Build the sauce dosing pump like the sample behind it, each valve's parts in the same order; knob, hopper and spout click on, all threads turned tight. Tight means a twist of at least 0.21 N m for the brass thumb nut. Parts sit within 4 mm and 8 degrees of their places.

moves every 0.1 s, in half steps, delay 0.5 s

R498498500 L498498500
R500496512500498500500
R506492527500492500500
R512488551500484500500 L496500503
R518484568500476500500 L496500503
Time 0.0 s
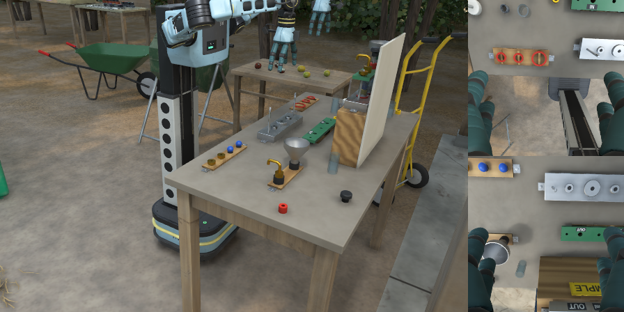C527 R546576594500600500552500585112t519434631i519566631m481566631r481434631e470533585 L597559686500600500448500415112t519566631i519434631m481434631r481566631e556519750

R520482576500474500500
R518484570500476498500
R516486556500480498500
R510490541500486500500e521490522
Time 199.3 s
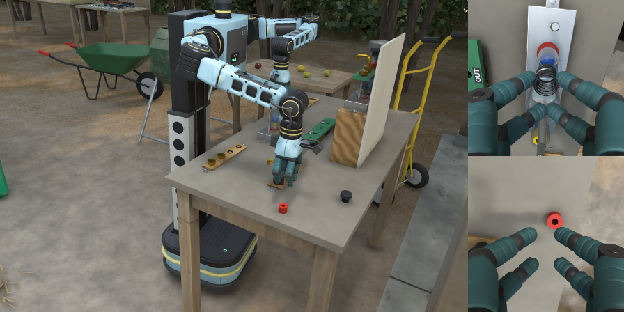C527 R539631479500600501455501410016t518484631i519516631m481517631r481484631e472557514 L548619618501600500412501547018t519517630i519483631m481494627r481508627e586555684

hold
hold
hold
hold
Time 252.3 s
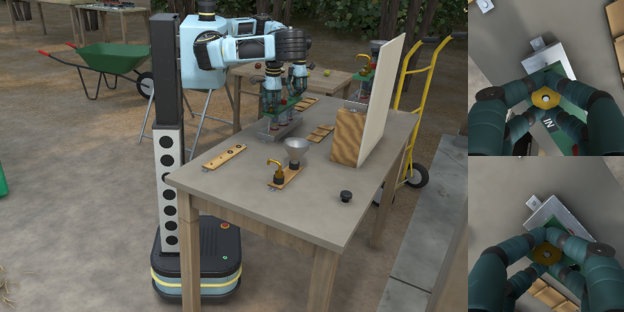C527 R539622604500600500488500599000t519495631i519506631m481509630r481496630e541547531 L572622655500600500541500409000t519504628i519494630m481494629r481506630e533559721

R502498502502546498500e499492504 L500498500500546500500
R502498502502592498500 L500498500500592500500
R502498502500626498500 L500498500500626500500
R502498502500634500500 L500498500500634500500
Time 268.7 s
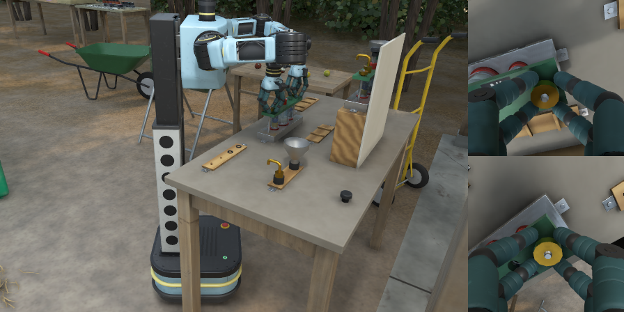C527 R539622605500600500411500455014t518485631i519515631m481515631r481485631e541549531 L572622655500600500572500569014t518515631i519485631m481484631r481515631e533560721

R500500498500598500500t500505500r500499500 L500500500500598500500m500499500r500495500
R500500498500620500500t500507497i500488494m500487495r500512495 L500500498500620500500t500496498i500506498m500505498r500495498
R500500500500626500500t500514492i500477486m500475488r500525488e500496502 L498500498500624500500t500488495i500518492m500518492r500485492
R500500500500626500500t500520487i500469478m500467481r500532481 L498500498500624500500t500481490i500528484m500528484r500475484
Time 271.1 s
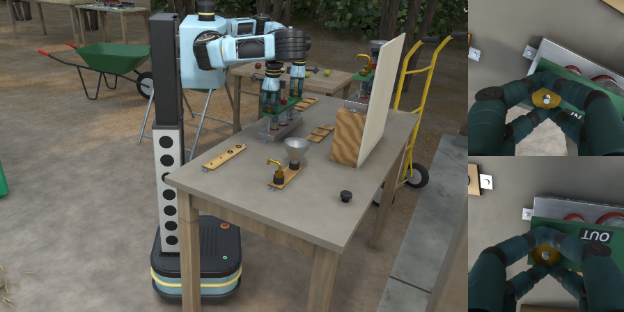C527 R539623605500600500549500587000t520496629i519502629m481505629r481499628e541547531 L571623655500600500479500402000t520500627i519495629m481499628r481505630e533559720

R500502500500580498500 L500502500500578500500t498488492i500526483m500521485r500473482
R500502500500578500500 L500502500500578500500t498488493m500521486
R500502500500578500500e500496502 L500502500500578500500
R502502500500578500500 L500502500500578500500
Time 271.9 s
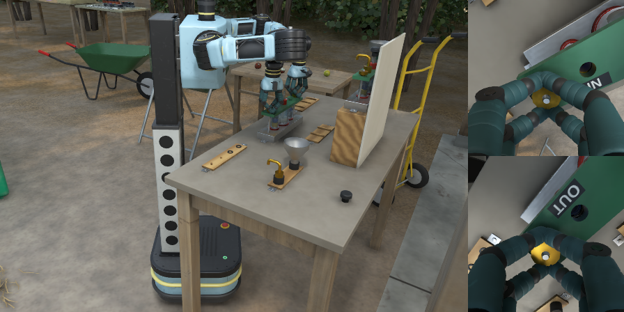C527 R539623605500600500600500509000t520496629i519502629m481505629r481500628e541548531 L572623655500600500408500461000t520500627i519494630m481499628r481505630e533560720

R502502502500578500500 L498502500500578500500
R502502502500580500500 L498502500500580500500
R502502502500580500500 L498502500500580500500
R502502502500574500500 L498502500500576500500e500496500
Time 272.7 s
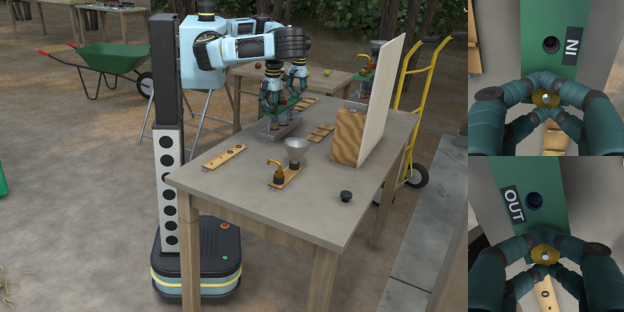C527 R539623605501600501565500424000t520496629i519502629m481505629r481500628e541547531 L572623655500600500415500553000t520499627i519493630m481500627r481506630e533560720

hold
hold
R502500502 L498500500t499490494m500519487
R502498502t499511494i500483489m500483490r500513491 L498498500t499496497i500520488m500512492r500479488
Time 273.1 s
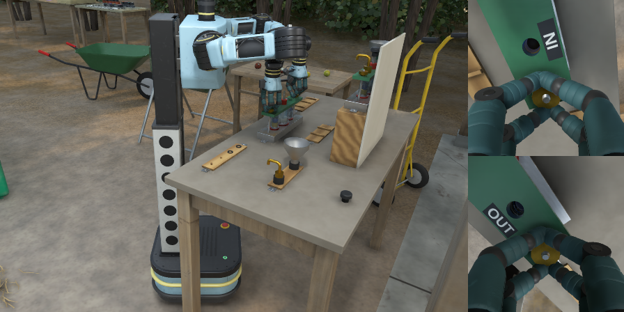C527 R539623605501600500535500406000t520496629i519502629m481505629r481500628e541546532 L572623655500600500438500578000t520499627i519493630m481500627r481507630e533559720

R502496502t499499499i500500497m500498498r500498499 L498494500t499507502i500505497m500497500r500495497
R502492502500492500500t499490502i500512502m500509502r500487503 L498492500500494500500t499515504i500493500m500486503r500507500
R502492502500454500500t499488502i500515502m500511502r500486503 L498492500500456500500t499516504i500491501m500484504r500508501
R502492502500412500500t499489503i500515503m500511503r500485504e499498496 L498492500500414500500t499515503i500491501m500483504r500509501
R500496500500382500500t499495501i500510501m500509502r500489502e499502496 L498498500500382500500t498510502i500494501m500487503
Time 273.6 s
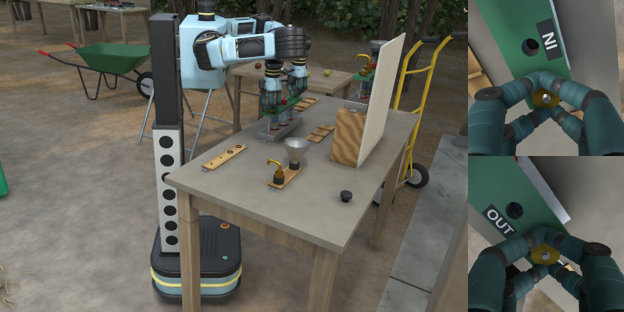C527 R539623605501600500534500406000t520496629i519502629m481505629r481500628e541546532 L572623655500600500439500579000t520499627i519493630m481500627r481507630e533559720

R500500500500370500500t499500500i500503500m500504501r500494501 L498500500500372500500t499502500i500499500m500496501r500502500
R498500498500368500500i500499500m500499500r500501500 L498500500500370500500t499498500i500501500m500501500
R496500499500368500500e500504500 L498498500500370500500m500503500r500499500e500498500
R496500499500370500500i500498500r500504499 L498498500500368500500t500498500
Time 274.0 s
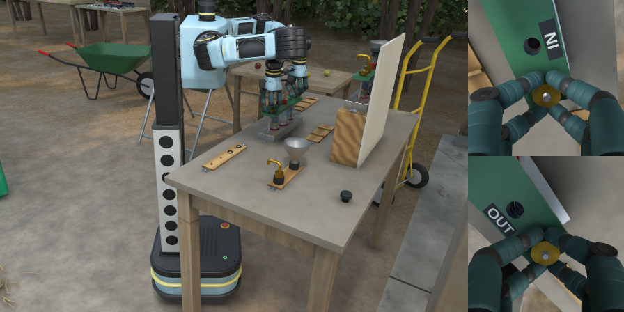C527 R539622605500600500541500409005t519488630i519509630m481510630r481491630e541546532 L572622655500600500433500574006t520510630i519488630m481492629r481511630e533559721

R498500500500370500500 L498500500500368500500m500502500
R498500500500370500500e500504502 L498502498500368500500
R498502500500368498500t500505500i500495500m500494500r500505500 L498502498500370498500t500495500i500504500m500506499r500495500
R498502498500368498500 L498500498500370498500e500498500
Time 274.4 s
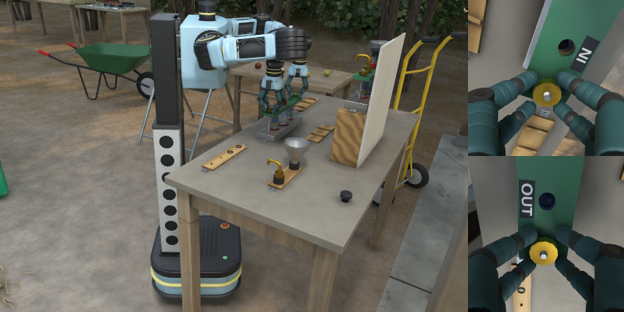C527 R539622605500600500592500461017t518484631i519517631m481517632r481481632e541547531 L572622655500600500400500510017t518517631i519484631m481482632r481516631e533559721

R498502498500376498500t500499500i500495500m500494500r500505500 L496500501500376500500t500495500i500504500m500506500r500495500
R500500498498414500500i500495500m500494500r500501500 L498500498500412500500t500495500i500504500m500505500r500495500
R500502500498456500500i500499500m500494500 L500502500t500499500i500504500m500505500r500501500
Rt500506498i500493497m500494497r500506497 Li500504500m500500499r500502500
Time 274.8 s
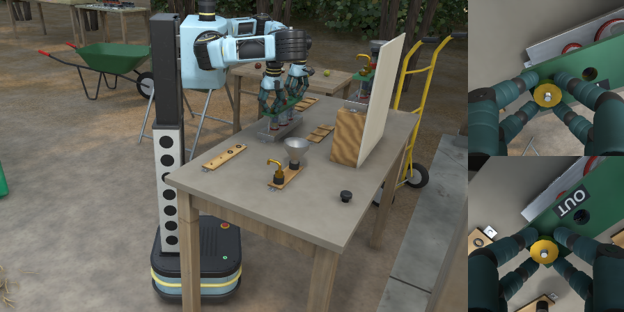C527 R539622605500600500592500538015t518485631i519516631m481515631r481485631e541548531 L572622655500600500424500435014t518516631i519485631m481485631r481515631e533559721

Rt500514495i500481491m500484491r500518492 L500502500i500505500m500499499r500502500
R498504498t500521490i500472483m500475483r500527484 L500504498t500500499i500505500
R500504498t500517492i500476485m500478485r500524486 L500506498t500491496i500510495m500512495r500488495
R500504498t499510495i500483490m500485491r500516491 Lt500483492i500520488m500524488r500477488
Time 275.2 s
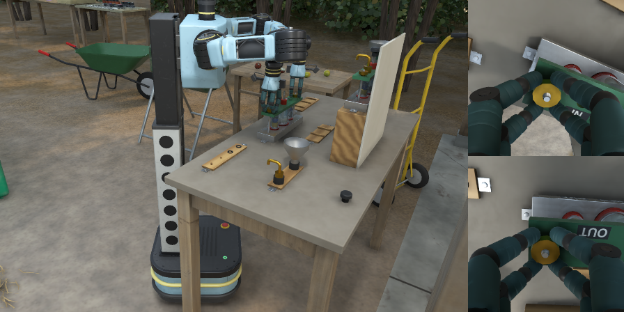C527 R539622605501600500543499590010t518486631i519512632m481509631r481489631e541548531 L571622655500600500486500401006t519512632i519489631m481490631r481510631e533559721

Lt500479489i500528481m500531481r500469481
Rt499510495i500481489m500483489r500519489 Li500526482m500527483
Rt499512494i500478487m500480487r500521487 Lr500472483
Rt499514493i500476485m500478485r500524485 Lt499488493m500521486
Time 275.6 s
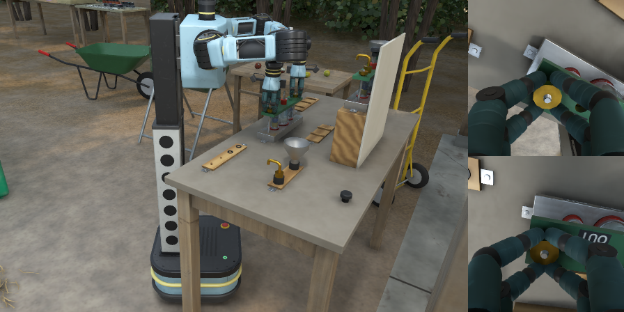C527 R539623605500600500538500593000t519492629i519505629m481502629r481495629e541548531 L572623655500600500492500400002t519511631i519493631m481490631r481512631e533559721

R500502498500504500500 L500500498500504500500
R500502498500526500500 L500500498500526500500
R500502498502552500500 L500500498500552500500
R499502496502572500500 L500500498500572500500
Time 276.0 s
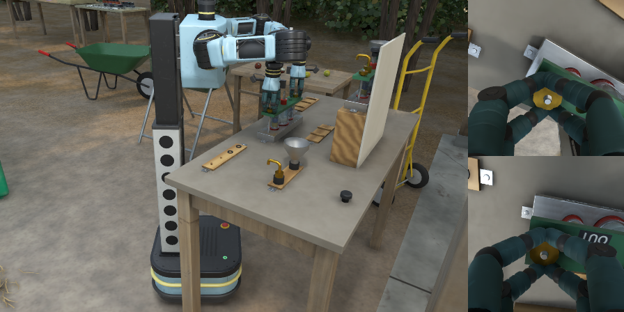C527 R539623605501600500538500593000t520494628i519504629m481501628r481496628e541548531 L572623655500600500492500400000t520502627i519496630m481500627r481507629e533559721

R500502498502578500500e498498498 L500502498500580500500
R500502498500580502500 L500502498500582500500r500472482e502498498
R500502498500576502500 L500502498502578500500m500518487
R498502498500562500500 L500502498502564498500i500529481r500469481
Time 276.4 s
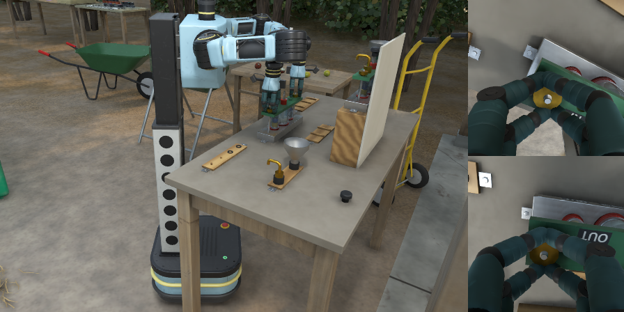C527 R539623605501600500545500589000t520496628i519503628m481501628r481496628e541548531 L571623655500600500484500401000t520501627i519495630m481501627r481508630e533559721

R498502498500546500500 L500504498500548500500
R498502498500534500500 L500504498500536500500t498492496i500531480m500515489
R498502498502530500500i500477485m500476484 L500504498500532500500
R498502500502528500500t498514492 L498504498500530500500m500514490
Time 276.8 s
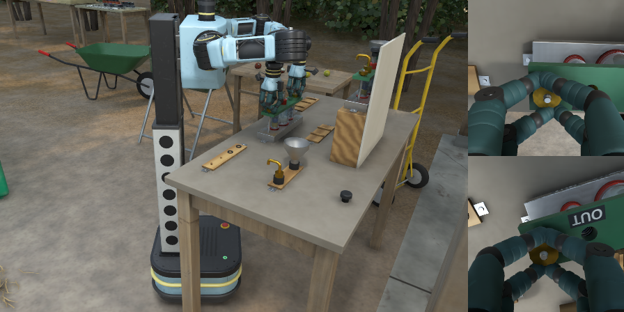C527 R539623605500600500580500560000t520495628i519503628m481501628r481496628e541548531 L572623655500600500442500419000t520499626i519492631m481504626r481511631e533560721

R500500500500492500500t498515492m500475483 L500500500500492500500
Li500533479r500465479
Lm500514490
Rr500524484
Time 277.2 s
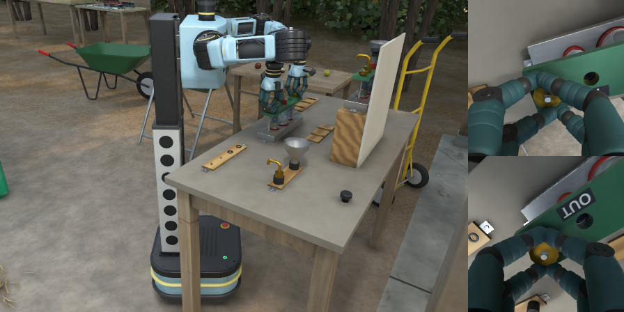C527 R539623605501600500593500536000t520495628i519503628m481503629r481497628e541548531 L572623655500600500422500437000t520497625i519490631m481506624r481513632e533559721

Ri500477484
R498500498500514500500t498509496i500485491m500483490r500516491
R498500498500538500500i500483490m500482490r500518490
R498500498500560500500i500485491m500484491r500516491
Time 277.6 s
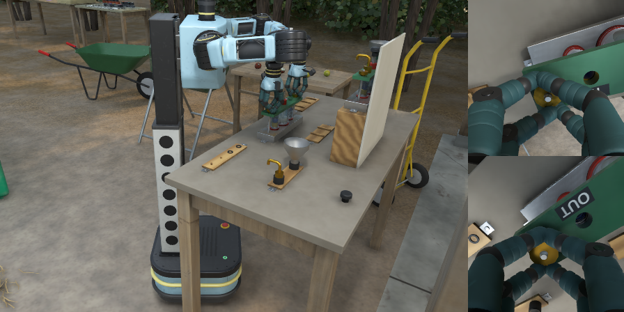C527 R539623605501600499593500537000t520495628i519502628m481502629r481497629e541548531 L572622655500600500423500436000t520497625i519490631m481506624r481513632e533559721

R498500500502570500500t498511494i500482489m500480488r500518489e500498498
R498500500502574500500t498513493i500479487m500477485r500520487
R498500500502574500500t498515491i500477484m500475482r500523484
R498500500500574500500
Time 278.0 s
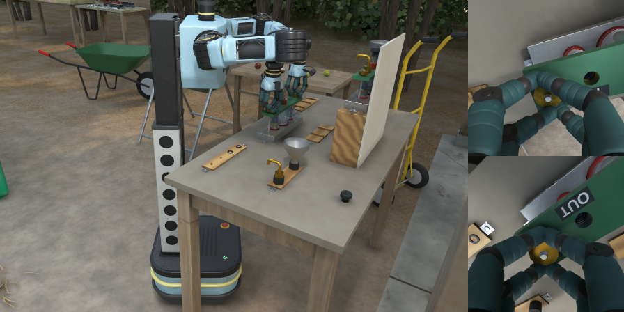C527 R539623605501600499594500533000t520495629i519503629m481502629r481497629e541548531 L572622655500600500424500435000t520498625i519490631m481506624r481513632e533559721

R498500500500574500500t498516491e500496502
R500500502500576500500
R500500502502576500500
R500500502502576498500
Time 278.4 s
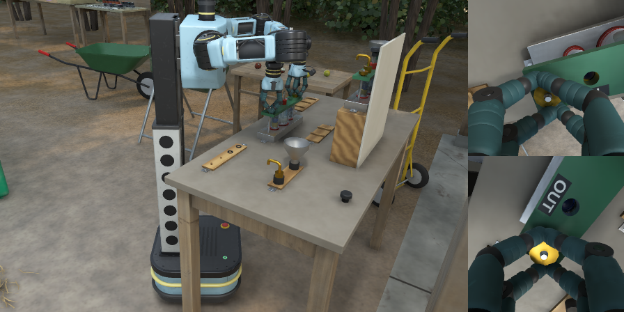C527 R539623605501600500600499492000t520494629i519502629m481503629r481498628e541548531 L572622655500600500424500435000t520498625i519490631m481506625r481513632e533559721

R500500502502574498500
R500500502500574500500m500473482e500496502
R500500502500574500500r500522485
R501500504500562500500i500476484
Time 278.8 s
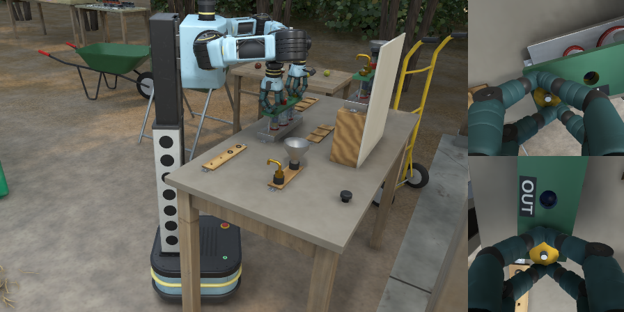C527 R539623604500600499586500449000t520495628i519502629m481503629r481498628e541548531 L572622655500600500424500435000t520498625i519490631m481506625r481513632e533559721

R503500504502538498500
hold
hold
hold
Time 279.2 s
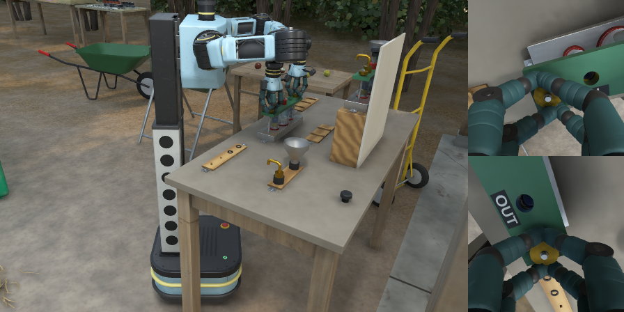C527 R539623604500600499555499417000t520494629i519502628m481504630r481499628e541548531 L572622655500600500424500435000t520498625i519490631m481506625r481513632e533559721

R502500502i500477484m500473482r500521486
R502498502t499510495i500485490m500481488r500514492
R502496502t499500500i500500498m500497497r500499500
R500494502500494500500t499492502i500511502m500509501r500487503
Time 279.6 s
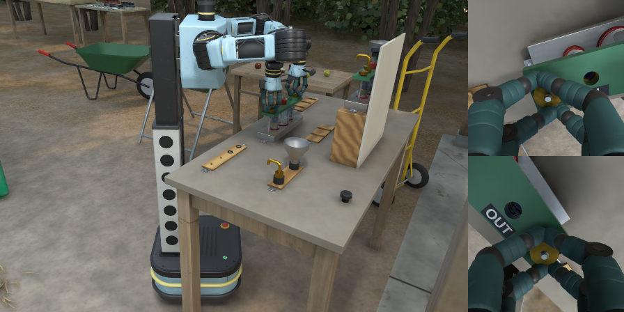C527 R539623604500600500536499407000t520494629i519502629m481504630r481499628e541548531 L572622655500600500424500435000t520498625i519490631m481506625r481513632e533559721

R500492502500456500500t499490502i500513502m500512501r500485503
R502494502500414500500t499491502i500514503m500512502r500484504e500498498
R502496500500382500500i500512502r500486503
R500500500500372500500t499499501i500505501m500502501
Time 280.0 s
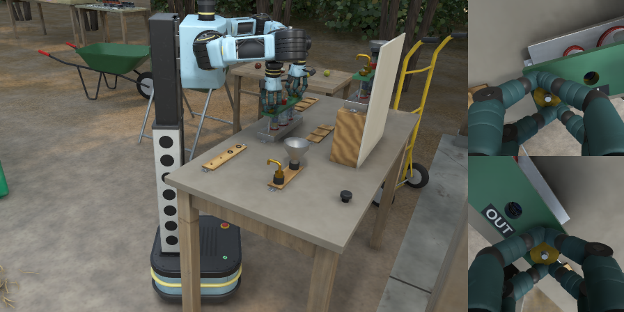C527 R539623604500600500535500407000t520494629i519503629m481504630r481499628e541548531 L572622655500600500424500435000t520498625i519490631m481506625r481513632e533559721

R498500500500368500500t500501500i500499500m500499500r500499500e500500500
R498500500500368500500r500504500
R498500498500368500500r500505499
R500500498500370500500
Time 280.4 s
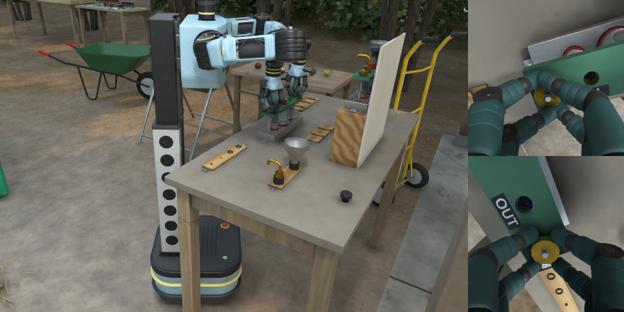C527 R539622605500600500563500422014t519484631i519515631m481515631r481485631e541548531 L572622655500600500424500435000t520498625i519490631m481506625r481513632e533559721

R500502498500370500500e500504498
R498502500498370500500t500506500i500494500m500495500r500505500
R498502500498368500500
R498502500498376500500t500506500i500494500m500495500r500505500e502500500
